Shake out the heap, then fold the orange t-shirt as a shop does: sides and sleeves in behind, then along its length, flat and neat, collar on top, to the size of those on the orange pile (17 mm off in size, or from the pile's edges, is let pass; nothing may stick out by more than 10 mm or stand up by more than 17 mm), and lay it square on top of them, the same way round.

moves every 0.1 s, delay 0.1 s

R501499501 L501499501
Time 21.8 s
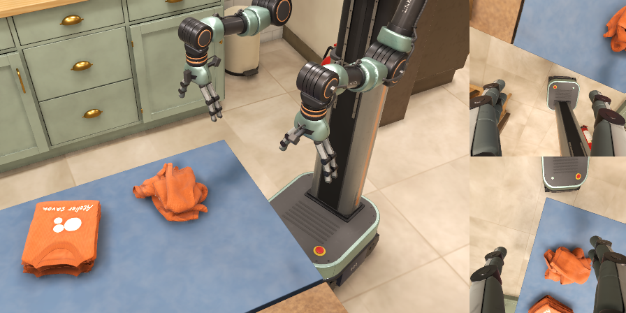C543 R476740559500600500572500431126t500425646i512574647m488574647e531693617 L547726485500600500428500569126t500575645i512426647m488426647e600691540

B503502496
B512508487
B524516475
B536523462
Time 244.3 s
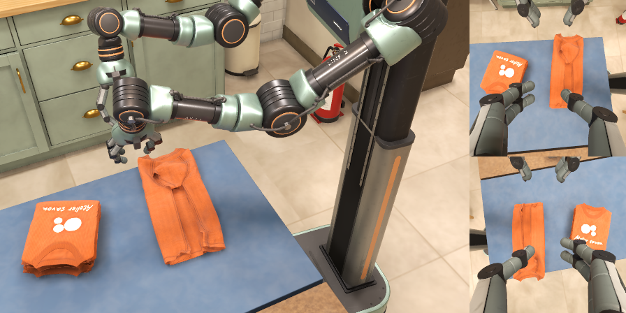C543 R434710505513592464406500467040t500471645i512528647m488528646e497675560 L445710473487592538594500534040t500529646i512472647m488472647e528675473

B495472527
B493464535
B492458541
B491450549
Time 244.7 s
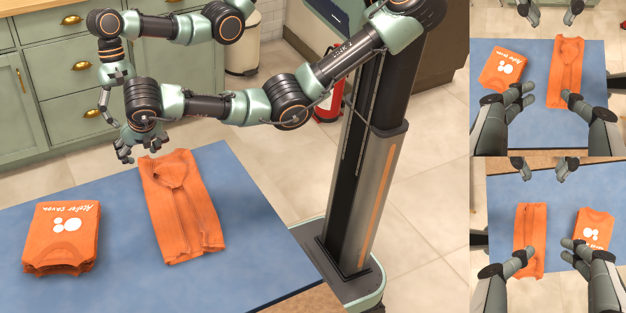C543 R436710505516592465409500458040t500471645i512528647m488528646e494675565 L450710475483592536590500543040t500529646i512472647m488472647e533675482

B491444555
B491440559
B491435563
B490431568
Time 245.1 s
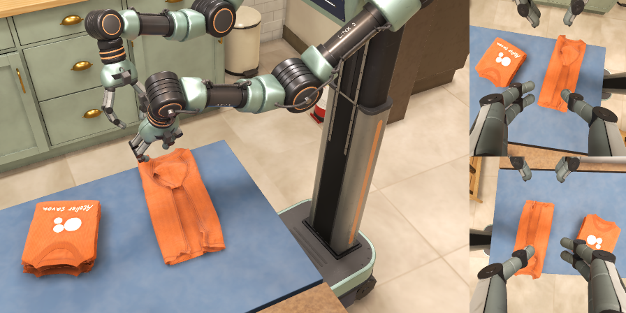C543 R439710505522592468418500443040t500471645i512528647m488528646e486675574 L458710477477592533582500558040t500529646i512472647m488472647e538675498

B490430569
B490427571
B490425573
B490427572
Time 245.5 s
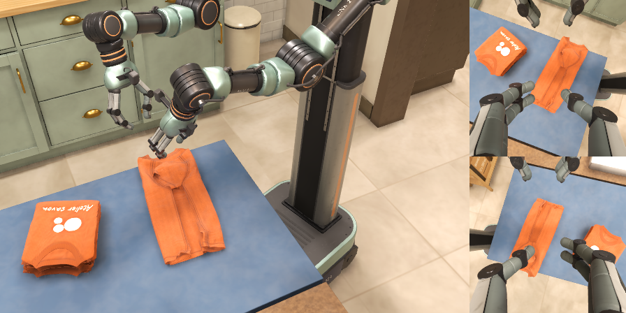C543 R443710505528592473431500428040t500471645i512528647m488528646e474675582 L467710482471592527568500573040t500529646i512472647m488472647e541675519

B489428571
B489429570
B490434565
B491438561
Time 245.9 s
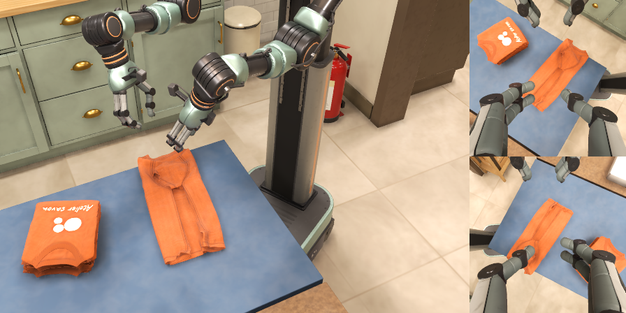C543 R446710507533592479447500415040t500471645i512528647m488528646e462675588 L474710489466592521552500585040t500529646i512472647m488472647e540675539

B491441557
B492447552
B493455545
B494462538
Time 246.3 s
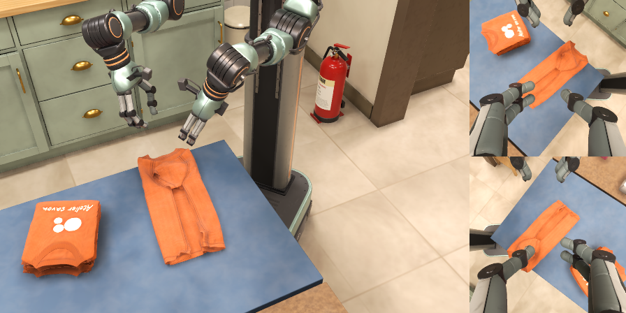C543 R448710508536592484460500408040t500471645i512528647m488528646e452675590 L478710495464592515539500592040t500529646i512472647m488472647e537675554

B494468532
B495476524
B497485515
B499493507
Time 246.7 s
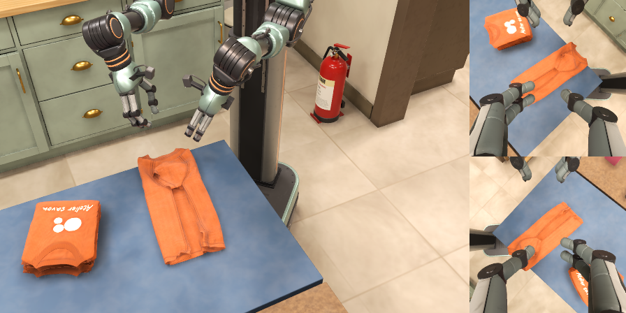C543 R449710508537592487467500406040t500471645i512528647m488528646e447675591 L481710498463592513532500595040t500529646i512472647m488472647e534675561

B501495506
B504489512
B509479522
B513469532
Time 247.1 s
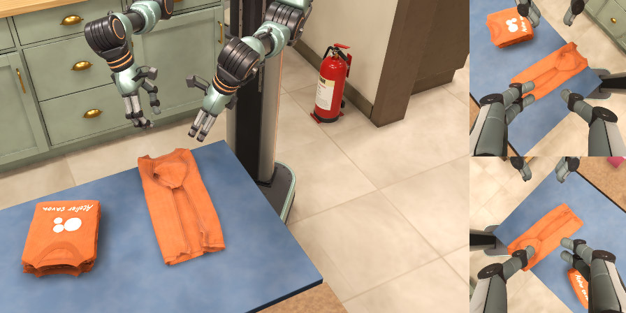C543 R451710506536592488471500404040t500471645i512528647m488528646e444675589 L483710496462592512529500596040t500529646i512472647m488472647e532675562

B517460541
B521452550
B525446558
B527442563
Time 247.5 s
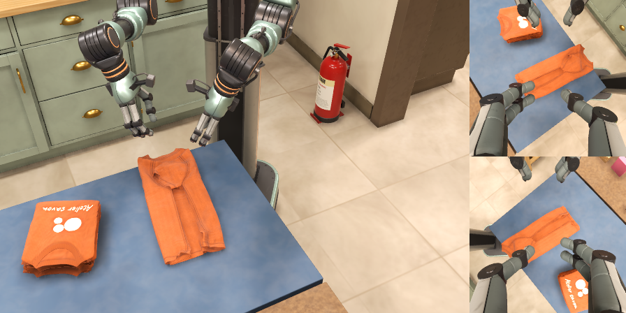C543 R449710496538592493484500401040t500471645i512528647m488528646e433675577 L482710491461592506515500599040t500529646i512472647m488472647e524675563

B529437568
B530436569
B530436569
B530436569
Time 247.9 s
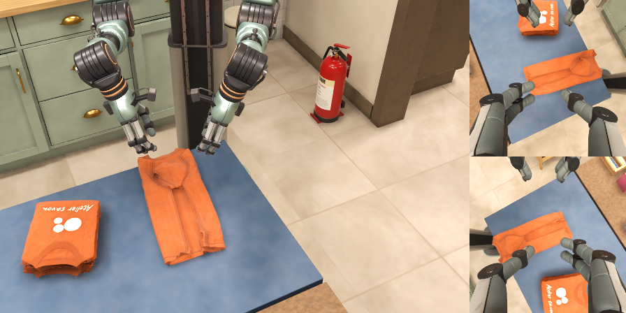C543 R453710482539592501504500400040t500471645i512528647m488528646e420675558 L486710483460592498495500600040t500529646i512472647m488472647e512675562

B528440565
B527443562
B524449556
B521454550
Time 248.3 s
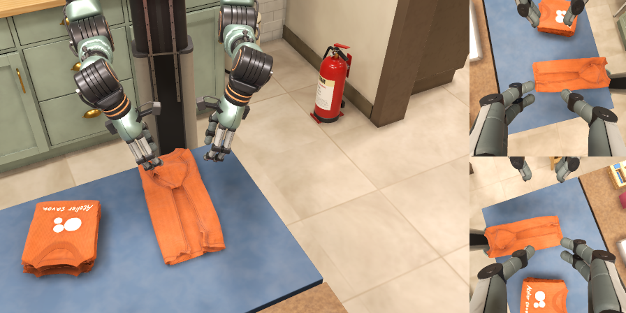C543 R457710470538592508522500402040t500471645i512528647m488528646e412675539 L490710477461592491478500597040t500529646i512472647m488472647e502675559

B517462541
R501498503 B513470531
B509479522
B504490511
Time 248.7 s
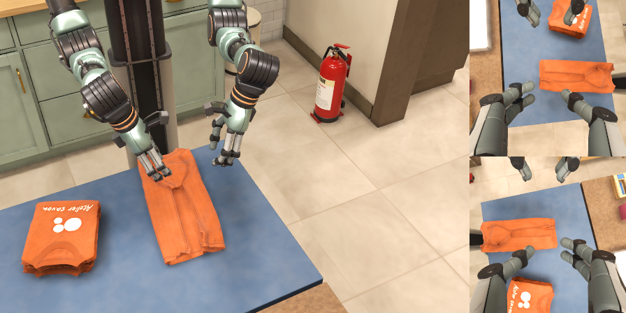C543 R461710463537592512531500405040t500471645i512528647m488528646e409675528 L493710474463592488468500595040t500529646i512472647m488472647e497675557

hold
hold
hold
L500499501
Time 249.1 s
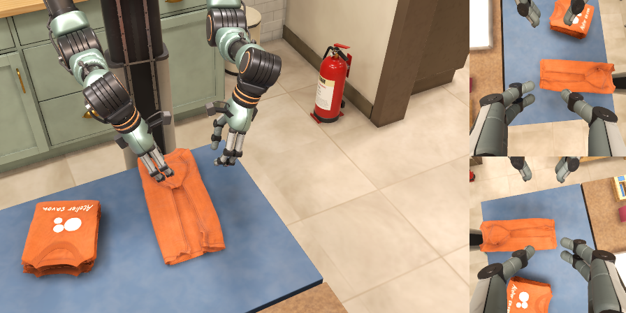C543 R462710464537592512532500405040t500471645i512528647m488528646e409675528 L494710475462592487468500595040t500529646i512472647m488472647e497675557

hold
hold
hold
hold
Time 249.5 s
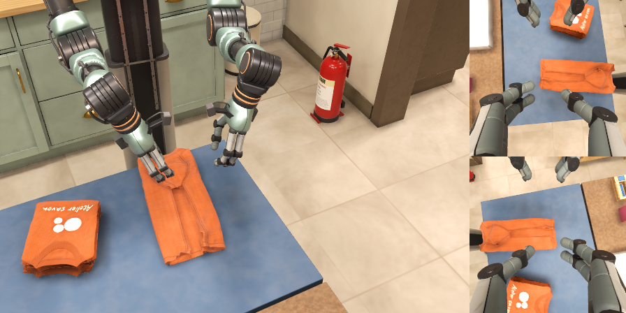C543 R461710463537592512532500405040t500471645i512528647m488528646e409675528 L493710474462592487468500595040t500529646i512472647m488472647e497675557

hold
hold
hold
R499502501 L499502501
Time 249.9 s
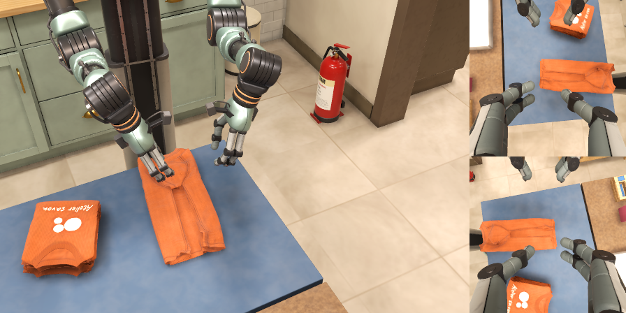C543 R462710463537592512532500405040t500471645i512528647m488528646e409675528 L494710474462592487468500595040t500529646i512472647m488472647e497675557

R499507501e500505498 L499507501e501505498
R499512501e500512498 L500512501e501512498
R499517501e500518497 L500517502e501518498
R500520501e500519498 L500520501e501519498
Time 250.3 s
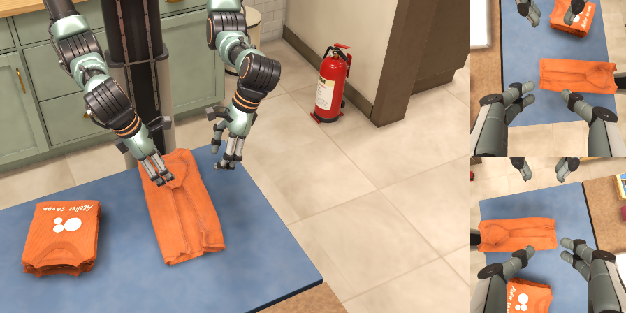C543 R462715463537592512532500405040t500471645i512528647m488528646e409680528 L494715474463592487468500595040t500529646i512472647m488472647e497680557

R500526502e500521499 L500526501e501521499
R500525502e500520499 L499525501e501520499
R499522502e500520498 L499522502e501520499
R499519501e500519498 L499519502e501519498
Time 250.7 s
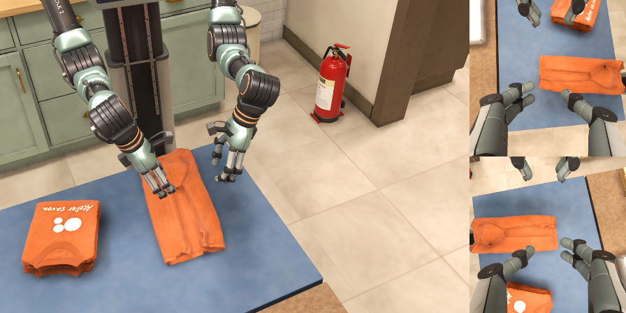C543 R462725463537592512532500405040t500471645i512528647m488528646e409689528 L494725474462592487468500595040t500529646i512472647m488472647e496689557

R499520501e500520498 L500520502e501520498
R500521501e500519498 L500521501e501520498
R500521501e500520498 L500521501e501520498
R500522501e500521498 L500522501e501521499
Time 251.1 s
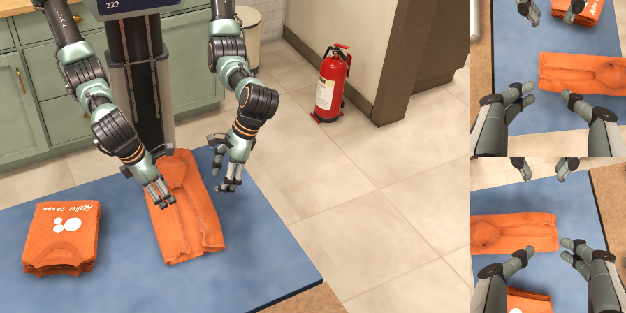C543 R462735463537592512532500405040t500471645i512528647m488528646e409698528 L494735474462592487468500595040t500529646i512472647m488472647e497698557

R499522501e500521498 L499522502e501521499
R499520501e500520498 L499520502e501520498
R499520502e500520498 L499520501e501519498
R500521502e500520498 L500521501e501520498
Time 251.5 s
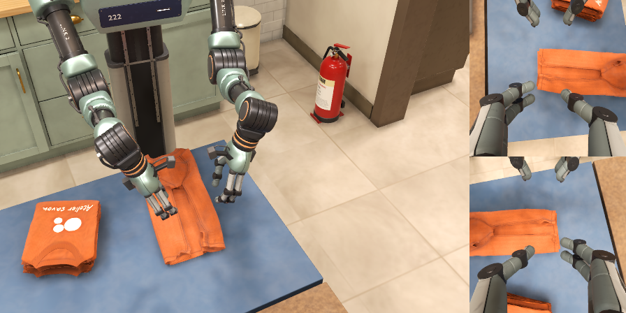C543 R462744463537592512532500405040t500471645i512528647m488528646e409708528 L494744474462592487468500595040t500529646i512472647m488472647e497708557

R500522501e500520498 L500522501e501520499
R500521501e500520498 L500521501e501520499
R499519501e500520498 L499520501e501520498
R499520501e500520498 L499519502e501520498
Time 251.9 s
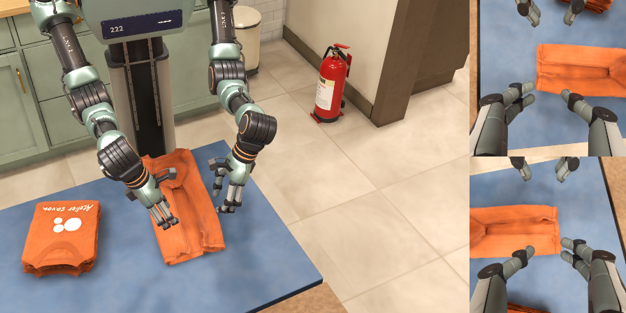C543 R462753463537592512532500405040t500471645i512528647m488528646e409717528 L494753474462592487468500595040t500529646i512472647m488472647e497717557

R499521501e500520498 L499520502e501520499
R500521501e500520498 L500521501e501520499
R500521502e500521498 L500521501e501520498
R500518501e500520498 L500518501e501520498
